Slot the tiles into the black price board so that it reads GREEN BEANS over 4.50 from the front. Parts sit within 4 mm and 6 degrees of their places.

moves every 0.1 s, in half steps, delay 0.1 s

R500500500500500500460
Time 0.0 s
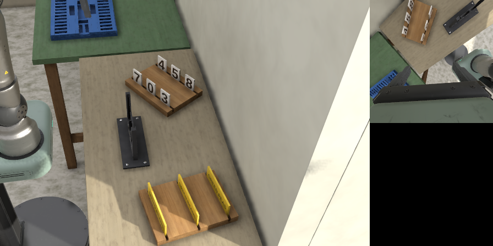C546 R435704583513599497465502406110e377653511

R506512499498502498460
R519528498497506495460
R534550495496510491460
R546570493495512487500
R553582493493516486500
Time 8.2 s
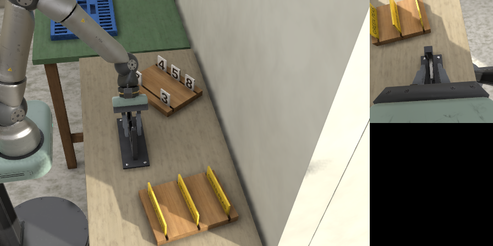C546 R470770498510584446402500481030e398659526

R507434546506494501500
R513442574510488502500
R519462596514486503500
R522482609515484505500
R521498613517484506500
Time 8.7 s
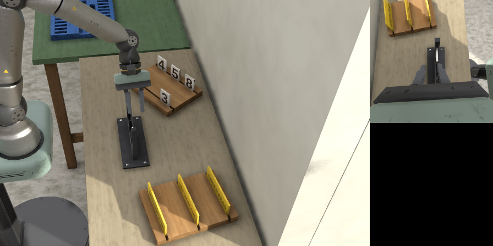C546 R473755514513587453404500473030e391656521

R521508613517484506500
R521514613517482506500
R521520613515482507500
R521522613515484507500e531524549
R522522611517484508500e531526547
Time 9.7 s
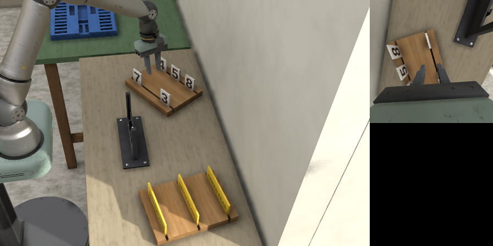C546 R484763576510598485417499444030e408669543

R518520608514482509500
R519520604512484511500e544554544
R516518589512488509500e537552538
R511512564509490506500e528540524
R507506536505494503500e518524514
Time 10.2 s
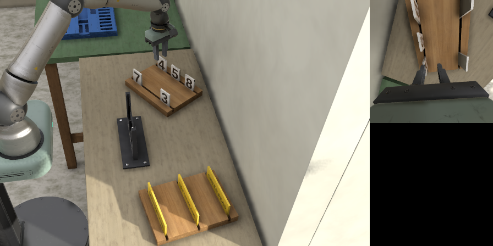C546 R489769605502600498427500432030e420683554

hold
hold
hold
R500500500
R500510500
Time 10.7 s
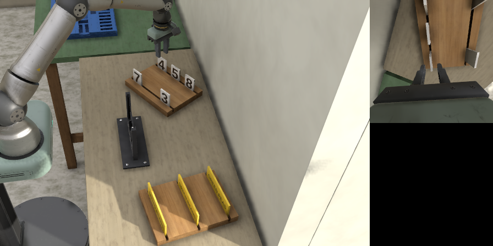C546 R490770610500600500428500430030e422686556

R500528500
R500538500
R500538500
R500528500
R500514500
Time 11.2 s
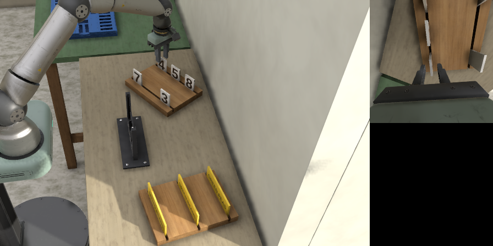C546 R490777610500600500428500430030e423688557

hold
hold
R500500500500500500470
hold
hold
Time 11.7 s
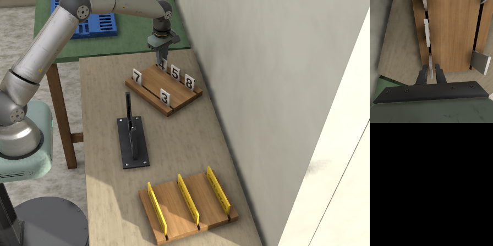C546 R490779610500600500428500430006e423688557

hold
hold
hold
R500478500
R498456498
R495446483500504500500
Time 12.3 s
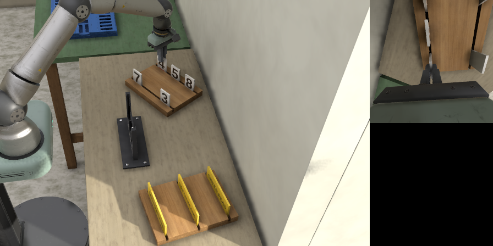C546 R490775610500600500428500430005e423688557

R489448465500508500500
R481448437500512500500
R475450415500516502500
R471454402500518502500
R470458400498520500500
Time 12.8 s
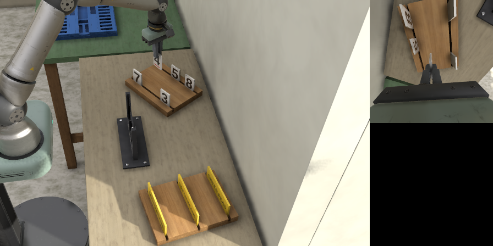C546 R485761594500600501421500438005e416675547

R468460399498520500500e448450444
R470460400500520502500e448456444
R470460402500520502500
R470460400500520500500
R470462400498520500500
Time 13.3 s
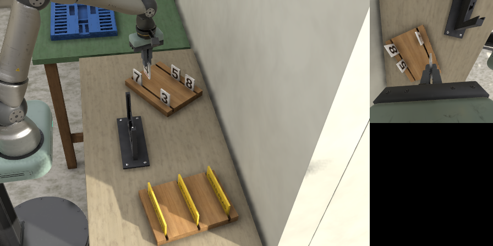C546 R477750566500600500411500454005e402661530

R470462400498520502500
R472462400500520502500
R470462400500520502500
R471468404498520500500
R473478413498518500500
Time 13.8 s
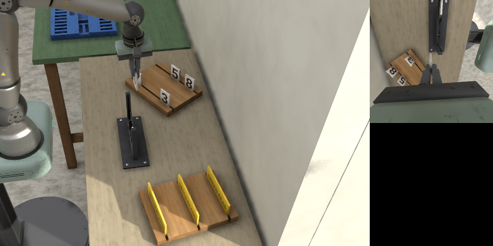C546 R469740539500600500404500472005e388655513

R479496434500512500500
R488510461500508502500
R495510483
hold
hold
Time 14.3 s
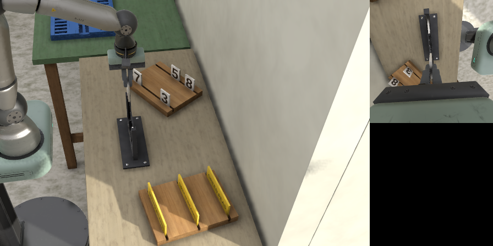C546 R465740526500600500402500481005e381653506

hold
R500510502
R500520502
R500534502
R500544502
R500560502
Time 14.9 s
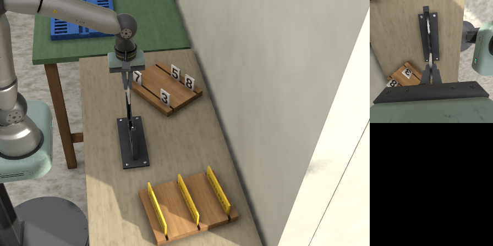C546 R465744526500600500402499481005e382653507

R499572504
R500574502
R498570500
R500564498
R500556500
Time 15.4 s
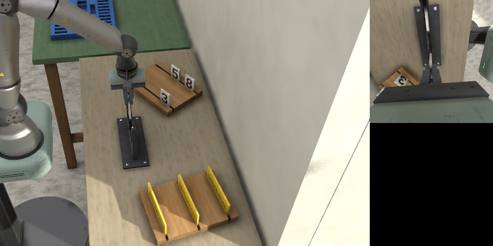C546 R464763527500600500402500481005e390655512

R500538500
R500522498
R500510498
hold
hold
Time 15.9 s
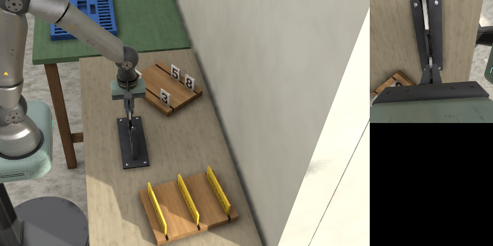C546 R465772527500600500402500481005e395656515

R500500500
hold
hold
hold
R500500500500500500525
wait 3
R500492500
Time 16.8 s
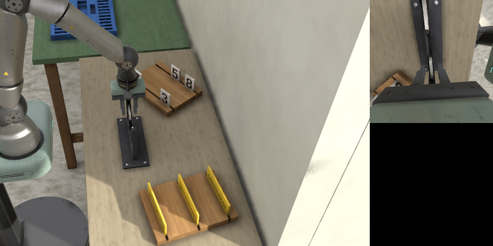C546 R465772527500600500402500481030e395656515

R500474500
R500452500
R502428502500498500500
R505408507
R505400513498496500500
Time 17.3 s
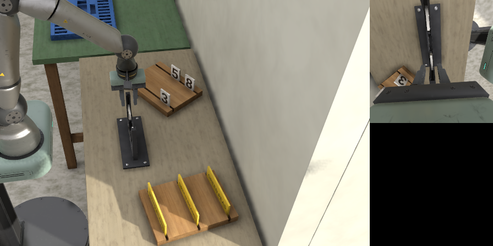C546 R465759527500600500402500480030e390655512

R510404522496494499500
R517412534494492499500
R527432548494490499500
R534464562492486498500
R540498574490482498500
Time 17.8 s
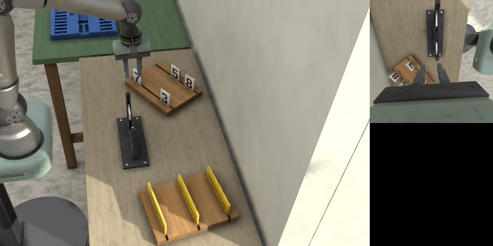C546 R470736536502600496404500473030e385654510

R542524580488480498500
R544540583489480496500
R544544583491482494500
R544544581491482494500
R544544581491480494500
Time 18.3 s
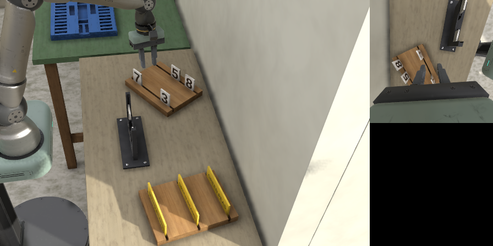C546 R481744558507599486410500456030e399659525

R544544583491480494500e543540568
R544544583491480494500
R544544585491480492500
R544546581491482492500
R543546578491482492500
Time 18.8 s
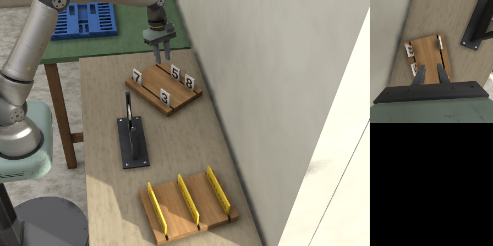C546 R494756581515597479420500440030e412671543

R540550574493482492500
R532548560495486493500
R523540537497490495500
R510528520498494498500
R503514507
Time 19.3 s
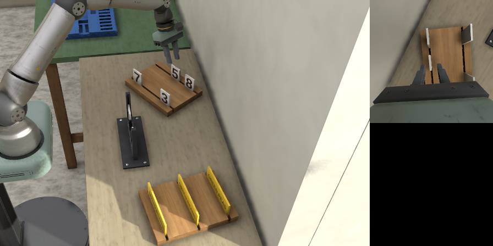C546 R502768597523594476428500430030e421685557

hold
hold
hold
R505518495
R510538490
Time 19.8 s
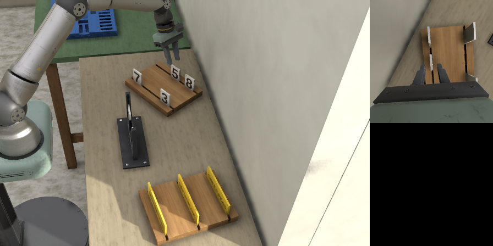C546 R502769597524594476429500430030e421687558

R510544490
R508534491
R506520493
hold
hold
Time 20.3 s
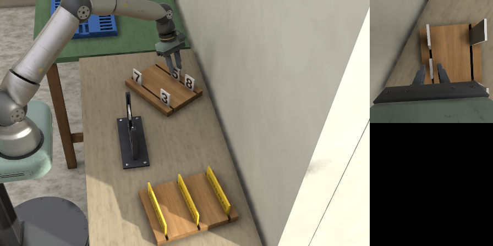C546 R505778595523594476429500430030e424689558

R500498502500500500470
hold
R500500500
hold
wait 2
R500480500
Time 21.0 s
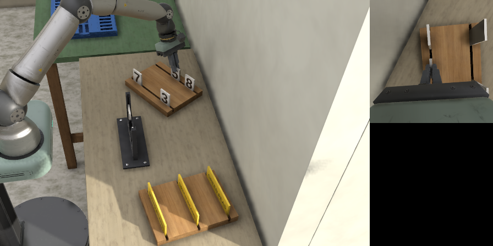C546 R504778595523594476429500430005e424689558

R498458498
R491442484500504498500
R485440466498508498500
R474444439498512500500
R464452419498516500500e455442462
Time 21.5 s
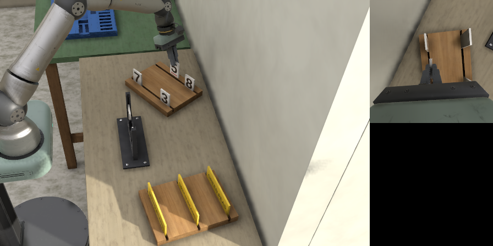C546 R503767591524594475427501432005e420683554

R458460407496520499500
R454468407496520499500
R457472403496520499500
R455474401496520499500
R455478401496520499500
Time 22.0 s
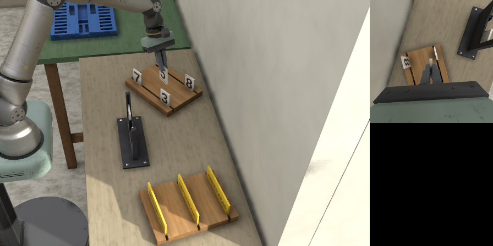C546 R492756567520593469416500446005e408668542

R455480401496520499500
R455480401496520499500
R453480402496520499500
R453482402494520499500
R455486403494522499500
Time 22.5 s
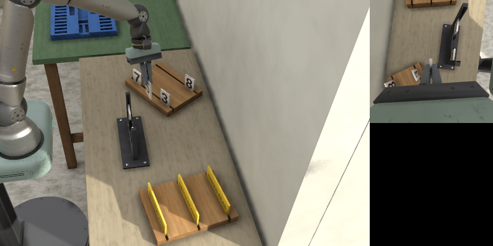C546 R479751539515592463407500462005e396658526

R457490405496520499500
R459494412498518500500
R470504437498514500500
R482512461498508502500
R492508482498504502500
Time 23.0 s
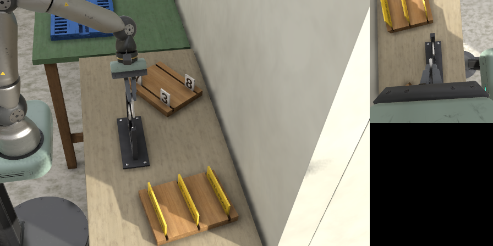C546 R468749516510591459402501479005e387654514

R497502493
hold
hold
R502516500
R502534500
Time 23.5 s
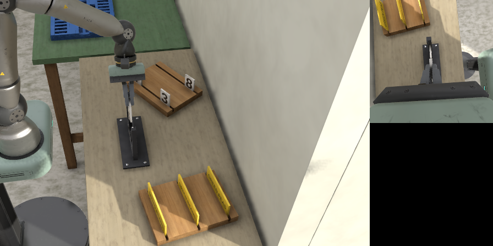C546 R467750513508590458402500481005e386654513

R502542500
R500538500
R500530502
R499522504
R500520500506500501500
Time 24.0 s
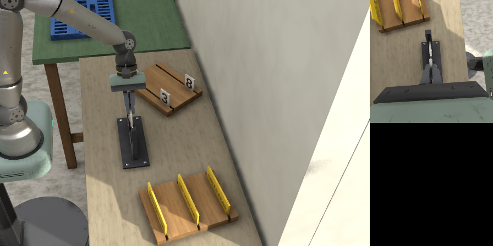C546 R467760513508590458402500481005e391655517

R501520496512500501500
R502526492514500501500
R501532494512500502500
R501534496508500502500
R500530498
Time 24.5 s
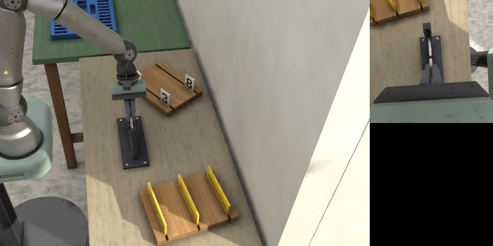C546 R467767512507594467402500481005e393656517

R500518498
R500510500
hold
hold
R500502498500500502525
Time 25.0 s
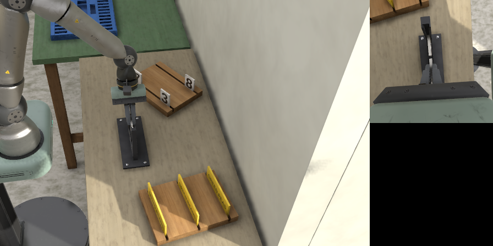C546 R467771512507594467402501481005e396657519

hold
R502500500500500500500
hold
R500496500
R500478500
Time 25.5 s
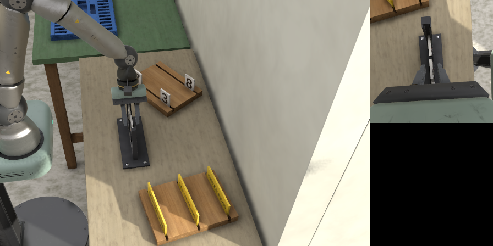C546 R468771512507594467402500480030e396657519

R500456498
R508432489498500500500
R519418477494498499500
R536426454488496498500
R550448435484494497500
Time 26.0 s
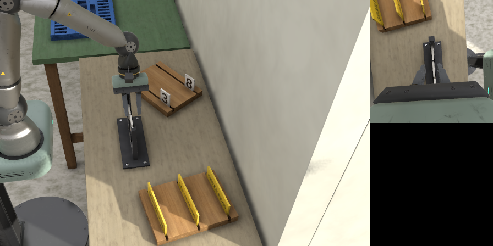C546 R471755509508593465402500479030e390655514

R562478421482494496500e529510516
R565500414480494496500e546514526
R567516414480492496500e556518526
R567526412483492494500e562522525
R565536415483492494500
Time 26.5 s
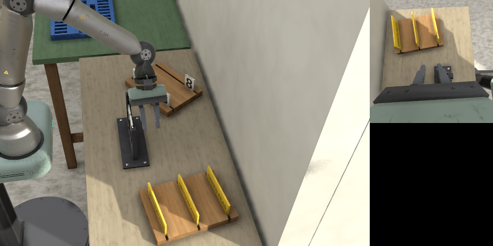C546 R488752486513586450404499473030e399658517

R564540417481492494500
R562544419481492492500
R562546421483494492500
R559546424485494493500
R554546429485494495500
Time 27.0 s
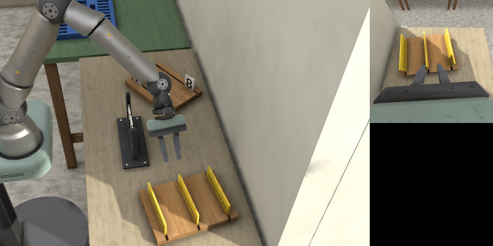C546 R505763464521576438405500468030e419667523

R542536447489494496500
R528524465493496496500
R514512482
R505504495
hold
